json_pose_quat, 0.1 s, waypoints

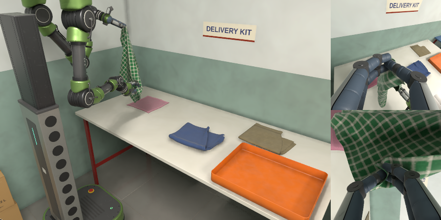R 532 -73 1085, 96 24 -13, 11 10 99, 0, tips 0 -5 145, 12 2 147, -12 1 147. L 561 55 1481, 78 -41 -47, -46 -89 1, 0, tips 0 6 143, 12 2 146, -12 1 145. Base. Camera -575 -1377 1704, 66 62 -43, 67 -74 -2
{"right": {"position": [0.532, -0.073, 1.085], "rotation": [0.423, 0.440, 0.611, 0.504], "gripper": 0.000, "thumb": [0.000, -0.005, 0.145], "index": [0.012, 0.002, 0.147], "middle": [-0.012, 0.001, 0.147]}, "left": {"position": [0.561, 0.055, 1.481], "rotation": [0.128, 0.832, -0.201, 0.500], "gripper": 0.000, "thumb": [0.000, 0.006, 0.143], "index": [0.012, 0.002, 0.146], "middle": [-0.012, 0.001, 0.145]}, "base": [0.000, 0.000, 0.000]}

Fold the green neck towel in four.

{"right": {"position": [0.535, -0.091, 1.085], "rotation": [0.381, 0.439, 0.637, 0.506], "thumb": [0.000, 0.020, 0.129], "index": [0.012, -0.021, 0.134], "middle": [-0.012, -0.021, 0.134]}, "left": {"position": [0.562, 0.069, 1.471], "rotation": [0.175, 0.859, -0.171, 0.450], "thumb": [0.000, -0.015, 0.131], "index": [0.012, 0.020, 0.135], "middle": [-0.012, 0.017, 0.135]}}
